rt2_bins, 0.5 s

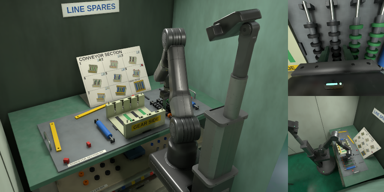R 487 -200 33, 0 0 -100, 8 -100 0, 42. Base. Camera -639 606 873, 76 -42 -49, -48 -88 1

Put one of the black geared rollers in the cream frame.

0 128 128 128 127 127 128 250 128 128 128
